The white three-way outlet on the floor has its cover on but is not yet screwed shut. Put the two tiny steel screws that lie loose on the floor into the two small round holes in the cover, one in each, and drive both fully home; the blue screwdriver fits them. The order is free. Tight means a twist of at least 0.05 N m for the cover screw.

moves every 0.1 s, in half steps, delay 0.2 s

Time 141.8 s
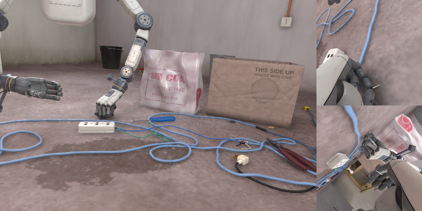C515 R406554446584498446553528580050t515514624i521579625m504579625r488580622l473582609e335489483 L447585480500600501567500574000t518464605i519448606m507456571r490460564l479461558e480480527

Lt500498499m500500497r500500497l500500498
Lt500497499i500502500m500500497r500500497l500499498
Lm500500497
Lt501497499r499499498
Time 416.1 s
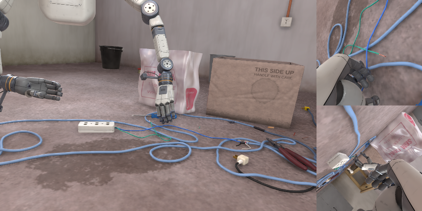C515 R406554446584498445553528580050t515514624i521579625m504579625r488580622l473582609e336489483 L513576474529595512524480595026t515472625i521429625m504434625r487433622l473431609e489467519

L436492528502478504500
L432500530502476504500i500501500
L437500530499476503500
L438502532499474503500
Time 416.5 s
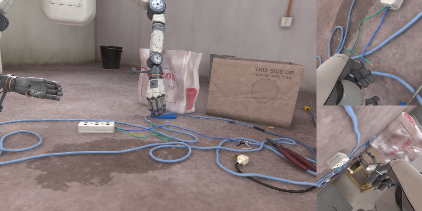C515 R406554446584498445553528580050t515514624i521579625m504579625r488580622l473582609e335489483 L501572479526595516512480597025t515473625i521433625m504433625r487433622l473431609e494464530

L438504532499474503500
L439512527499480503500
L450520521501488502500
L467520511501494502500
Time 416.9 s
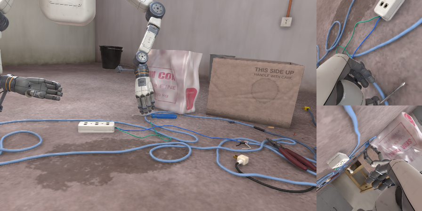C515 R406554446584498446553528580050t515514624i521579625m504579625r488580622l473582609e336489483 L487572486520596520493481598025t515473625i521433625m504433625r487433622l473431609e493467538

L487510505
L498502501
hold
hold
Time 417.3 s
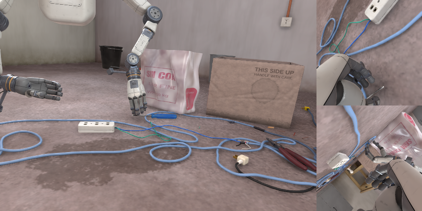C515 R406554446584498446553528580050t515514624i521579625m504579625r488580622l473582609e336489483 L480575489518596521488481597025t515473625i521433625m504433625r487433622l473431609e490471540

L503506501
L503516501
L503520501
L503518501
L500512500
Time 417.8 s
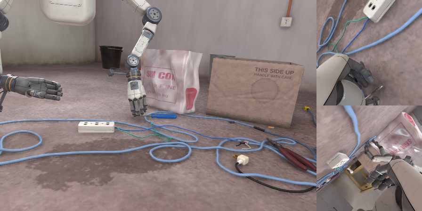C515 R406554446584498446553528580050t515514624i521579625m504579625r488580622l473582609e336489483 L480577489518596522488480597025t515473625i521433625m504433625r487433622l473431609e489472539

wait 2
Lt500498500m500501500r500502500l500501500
L500504500t500494500i500503501m500505500r500506500l500505500
hold
Lt500494500i500503501m500505500r500506500l500505500
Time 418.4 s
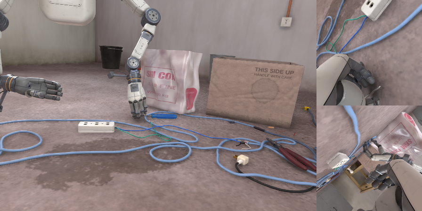C515 R406554446584498445553528580050t515514624i521579625m504579625r488580622l473582609e336489483 L480579489518596521488481597024t515473625i521434625m504433625r487433622l473431609e488474539

Lt500495500i500505500m500505500r500506500l500505500
Lt500495500i500506500m500505500r500506500l500505500
Lt500495500i500507500m500505500r500506500l500505500
Lt500495500i500506500m500505500r500506500l500505500
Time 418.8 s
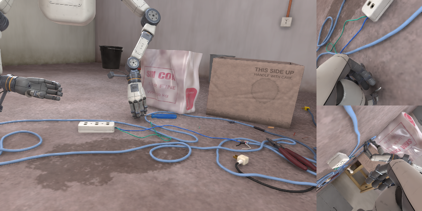C515 R406554446584498446553528580050t515514624i521579625m504579625r488580622l473582609e336489483 L480579489518596521488481597012t515466625i521438626m504440625r487441622l473438609e488474539

Lt500501500i500507500m500505500l500505500
Li500505499m500505500l500505500
Lt501490497i500506498m500501499r500503499l500505500
L499504503t502478492i499508496m501502498
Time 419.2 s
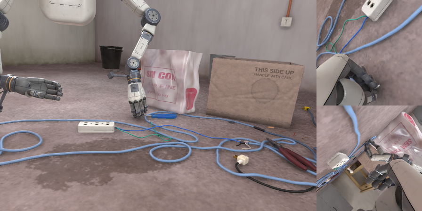C515 R406554446584498446553528580050t515514624i521579625m504579625r488580622l473582609e336489483 L480579489518596521488481597002t515462625i521444627m504446626r487448622l472444609e488474539

L500504500t504466485i499510494m501504496
Lt504469486
Lt503480492i499510495m500503499r500502500l500502500
Lt503485494i499510496
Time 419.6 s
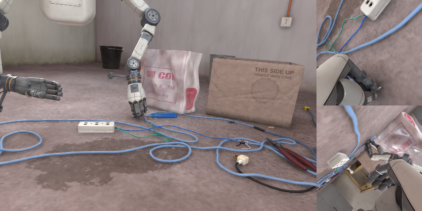C515 R406554446584498446553528580050t515514624i521579625m504579625r488580622l473582609e336489483 L480580489518596521488481597000t515457623i521449626m504449624r487450621l472449609e488474539

Lt503491497i500508497m500503500
L501504502t503495498i500505498m500502500
hold
Lt502493498i499506498m500502499
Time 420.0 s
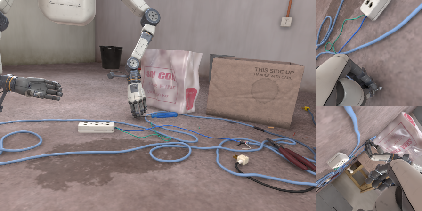C515 R406554446584498445553528580050t515514624i521579625m504579625r488580622l473582609e336489483 L480580489518596521488481597000t513454623i521448625m504447625r487452621l472451609e488474539

Lt503491497
Lt503490496i499507497
Lt503489496m500503499
Lt503488495i499508496
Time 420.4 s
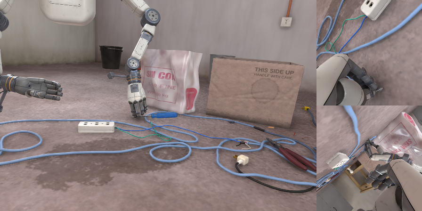C515 R406554446584498446553528580050t515514624i521579625m504579625r488580622l473582609e336489483 L480580489518596521488481597000t513455623i521448625m504448625r487452621l472451609e488474539

Lt503492497i500506498m500502499
Lt503491497i500507498
L501500502t504485494i499510496m501504498
L498494501t504484493i499511495
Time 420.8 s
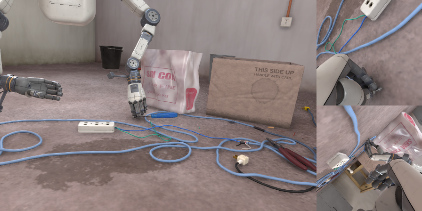C515 R406554446584498446553528580050t515514624i521579625m504579625r488580622l473582609e336489483 L480580489518596521488481597000t513454623i521448625m504447625r487452621l472451609e488474539

L500486500t503486494i499510496
L500480500t503491497i499508497m500503499
L502484499t502494498i499506498m500502499
L500494500t502493497i499507497r500497500l500496500
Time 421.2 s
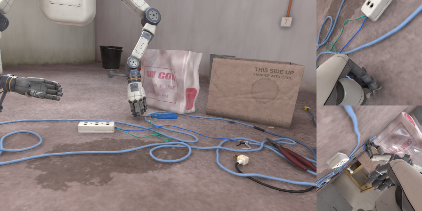C515 R406554446584498446553528580050t515514624i521579625m504579625r488580622l473582609e336489483 L480578489518596521488481597000t514453623i522448625m504447625r487452621l472451609e489473539

Lt503491497i499508497m500503499
Lt503490496i499509497
Lt503489496
L507494501t503494497i499506497m500501499r500497501l500497500
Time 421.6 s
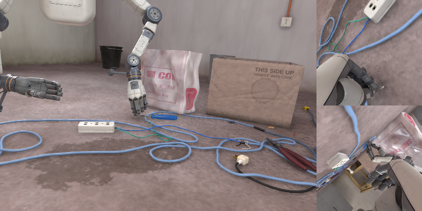C515 R406554446584498446553528580050t515514624i521579625m504579625r488580622l473582609e335489483 L480576489518596521488481597000t514453623i521447626m504447625r487450621l472448609e490472540

L516484500t502508500i500492500m500491500r500488501l499493501
L523482501t501523502i500482500m500485501r500482501l499484501
L526484502498502501500t501527502i500484500m500480501r500479500l500482500
L529490502i500486499m500486500r500487499
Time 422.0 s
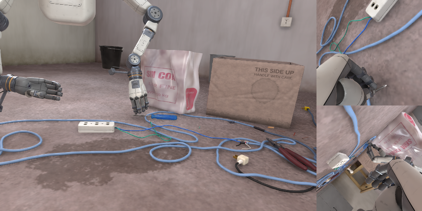C515 R406554446584498446553528580050t515514624i521579625m504579625r488580622l473582609e335489483 L482575490518596521488481597000t514454622i521445626m504446625r487446622l472444610e491470540

L531496503498504501500r500493499l501492499
L533500502496504502500i500496500l501495499
L531502503496504502500
L531502503496504502500
